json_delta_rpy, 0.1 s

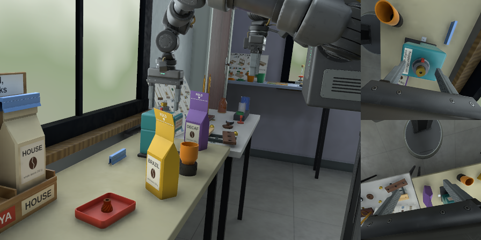R 299 -104 306, 0 0 -100, 0 100 0, 110. L 567 56 177, 0 0 -100, 100 0 0, 76. Base. Camera 190 1073 364, 29 -93 -21, -95 -31 7

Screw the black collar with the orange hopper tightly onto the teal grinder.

{"left": {"position": {"x": 0.0, "y": 0.0, "z": 3.0}}}
